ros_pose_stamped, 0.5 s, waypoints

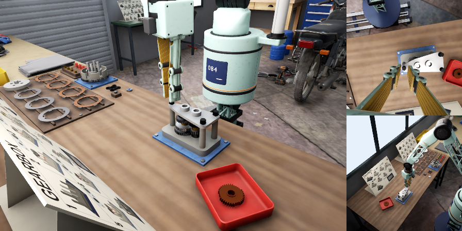R 643 192 963, 0 1 -100, 29 96 1, 24. Base. Camera 1080 636 1245, -61 -61 -50, -69 72 -3
pose: {position: {x: 0.6429, y: 0.1924, z: 0.9634}, orientation: {x: -0.145, y: -0.989, z: -0.005, w: 0.001}}
gripper: {position: 0.0243}
base: {forward: 0.0000, left: 0.0000, turn_left: 0.000}

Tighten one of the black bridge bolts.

pose: {position: {x: 0.6429, y: 0.1924, z: 0.9494}, orientation: {x: 0.012, y: -1.000, z: 0.001, w: 0.000}}
gripper: {position: 0.0003}
base: {forward: 0.0000, left: -0.0006, turn_left: 0.000}
